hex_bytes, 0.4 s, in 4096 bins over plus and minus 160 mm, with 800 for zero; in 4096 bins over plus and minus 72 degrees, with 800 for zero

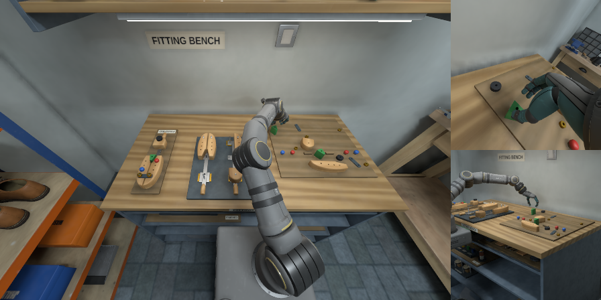R 277 539 655, -9 94 33, 96 0 28, 38, tips 13 14 104, 18 65 106, 3 65 105. Base. Head 0 49. Camera 623, 0 76 65, 100 0 0

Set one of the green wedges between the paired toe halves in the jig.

7D780089180C803803853800800800800800800800800800800800800800800
